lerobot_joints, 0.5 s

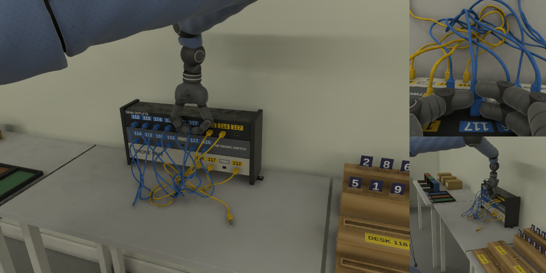R joints 106 43 -120 96 -66 13 55, 805 -298 185, 0 9 -100, 4 100 9, 4, tips 0 -17 159, 15 6 159, -15 14 161. Torso joints 718. Base. Camera -197 -680 624, 87 29 -39, 30 -95 -4
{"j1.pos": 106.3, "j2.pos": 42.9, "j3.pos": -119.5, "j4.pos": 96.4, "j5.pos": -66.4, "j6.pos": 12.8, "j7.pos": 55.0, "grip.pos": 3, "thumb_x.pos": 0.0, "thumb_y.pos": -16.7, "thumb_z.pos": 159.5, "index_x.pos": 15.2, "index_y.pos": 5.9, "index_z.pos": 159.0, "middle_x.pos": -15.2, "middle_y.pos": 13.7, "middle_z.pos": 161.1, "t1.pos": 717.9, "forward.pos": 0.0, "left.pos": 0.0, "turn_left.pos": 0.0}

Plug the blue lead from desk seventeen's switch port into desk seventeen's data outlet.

{"j1.pos": 106.3, "j2.pos": 41.4, "j3.pos": -120.3, "j4.pos": 93.6, "j5.pos": -65.9, "j6.pos": 14.0, "j7.pos": 53.9, "grip.pos": 0, "thumb_x.pos": 0.0, "thumb_y.pos": 6.2, "thumb_z.pos": 143.4, "index_x.pos": 15.2, "index_y.pos": -8.7, "index_z.pos": 149.7, "middle_x.pos": -15.2, "middle_y.pos": -6.7, "middle_z.pos": 149.4, "t1.pos": 717.8, "forward.pos": 0.0, "left.pos": -0.1, "turn_left.pos": 0.0}
